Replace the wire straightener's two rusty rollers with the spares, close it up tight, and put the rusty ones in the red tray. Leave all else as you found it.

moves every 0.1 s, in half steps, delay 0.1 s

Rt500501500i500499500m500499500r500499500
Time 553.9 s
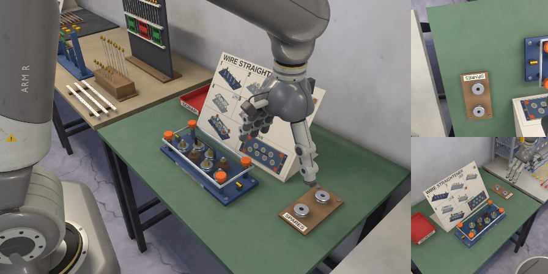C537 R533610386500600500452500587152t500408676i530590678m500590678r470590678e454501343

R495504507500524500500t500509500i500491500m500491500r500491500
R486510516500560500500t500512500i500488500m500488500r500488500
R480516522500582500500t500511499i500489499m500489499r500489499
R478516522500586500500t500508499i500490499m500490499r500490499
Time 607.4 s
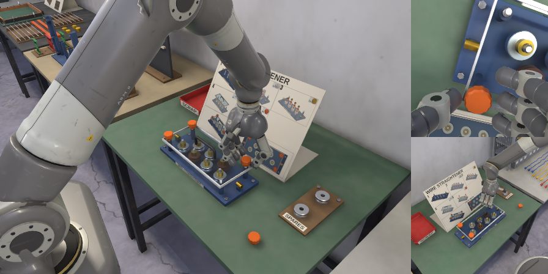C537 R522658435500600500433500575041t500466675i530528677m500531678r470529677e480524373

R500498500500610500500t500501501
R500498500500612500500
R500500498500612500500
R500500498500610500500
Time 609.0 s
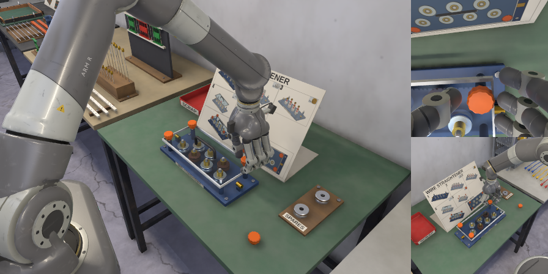C537 R522658435500600500533500406040t500467676i530530678m500531678r470530678e453528398

R502500500500616500500
R500500500500616500500
R500500500500616500500e458536540
R500500498500616500500
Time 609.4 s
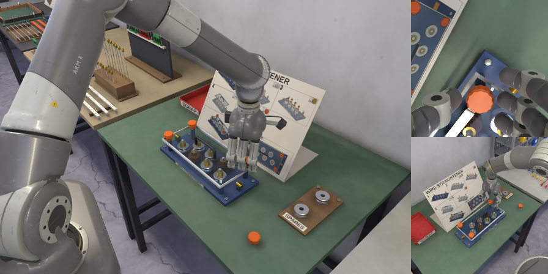C537 R522658435500600501447501415040t500467676i530530678m500531678r470530678e444535406

R500500500498616500500
R500500500498616500500
R500502500500594500500
R500500500500546500500
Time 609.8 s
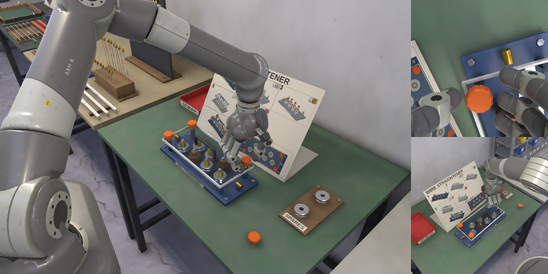C537 R522658435500600500402500482040t500467676i530530678m500531678r470530678e437543414

R502500498500512500500
hold
R500500500
Rt500508500i500493500m500492500r500493500
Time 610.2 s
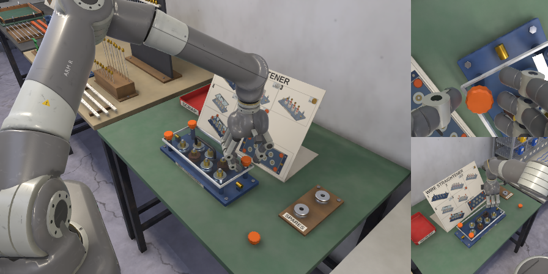C537 R522658435500600500401500487040t500467676i530530678m500531678r470530678e436544414

Rt500503500i500500501m500499500r500499500
Rt500505499i500498500m500497499r500498500
Rt500506500i500495500m500494500r500495500
Rm500495500r500495500
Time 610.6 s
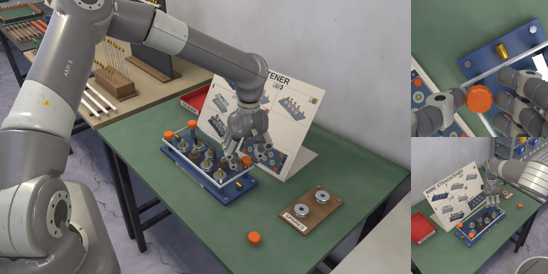C537 R522658435500600500401500487031t500472676i530527678m500527678r470527678e436544414

Rt500499500m500495500r500495500
Rt500499500i500495500m500500499r500495500
Rt500505499i500499500m500497499r500499500
Rt500511497i500498499m500495499r500498499
Rt500515495i500497498m500493498r500497498
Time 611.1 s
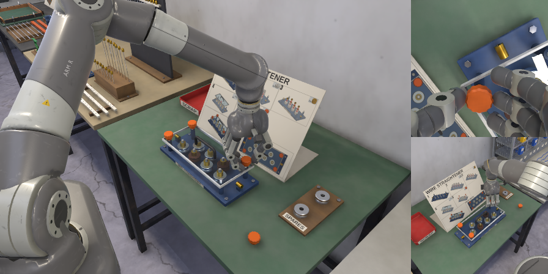C537 R522658435500600500401500487028t500474676i530521678m500525678r470521678e436544414

R498500500500482500500i500496498m500492498
R498500498500446500500m500491498r500497499
R496500498500414500500t500512496
R498500498500394500500
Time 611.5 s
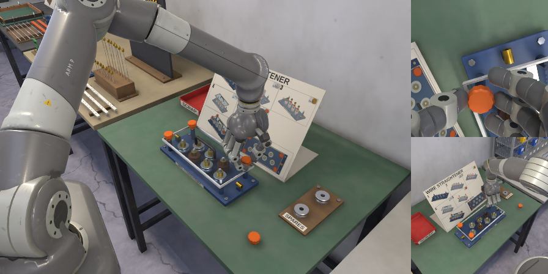C537 R522658435500600500412500452026t500476676i530517676m500525678r470517676e439540411

R498500498500384500500
R498500498500380500500
R498500498500380500500m500490497
R498500498500382500500
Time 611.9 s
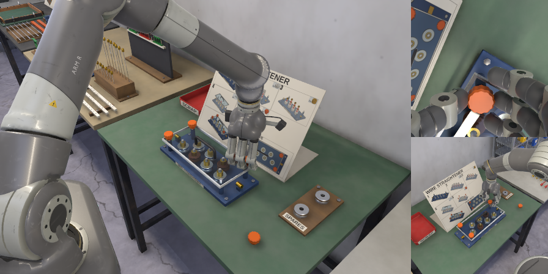C537 R522658435500600500482500402026t500476676i530517676m500526679r470517676e447532403

R500500498500382500500
R500500498500382500500
R500500498500382502500
R502500498500384502500
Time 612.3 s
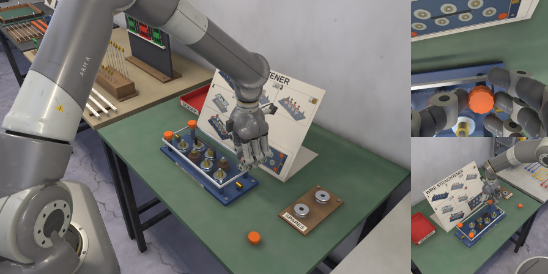C537 R522658435500600499566499425026t500476676i530517676m500526678r470517676e455527396

R502500498502384500500
R502500500502382500500
R502500500500382502500
R502500502500384502500
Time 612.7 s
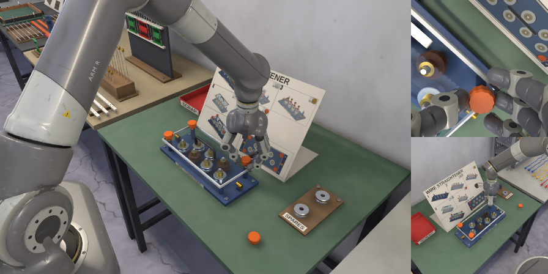C537 R522658435500600500600500506026t500476676i530517676m500526678r470517676e463524388

R502500502500384500500
R502500502502382500500
R502500504500384502500
R500500504500386502500
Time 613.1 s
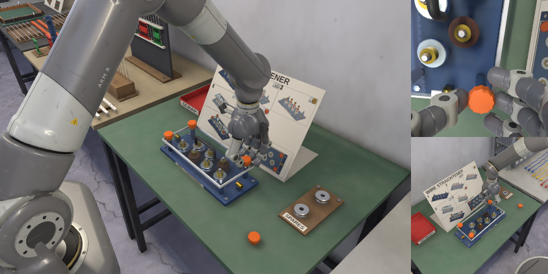C537 R522658434500600500558500581026t500476676i530517676m500526678r470517676e470523382

R500500504500388500500
R498500504500390500500
R498500504500390502500
R498500504500388502500
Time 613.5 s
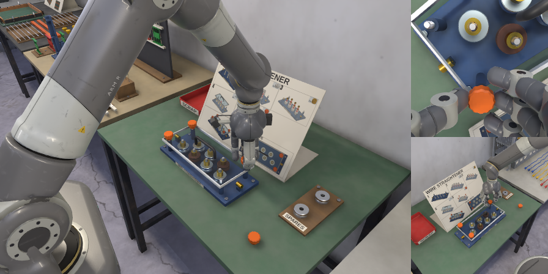C537 R522657434500600500477500597026t500476676i530517676m500526678r470517676e476523376

R496500504500388500500
R496500504500388500500
R494500505500388502500e522506482
R494500503500392502500
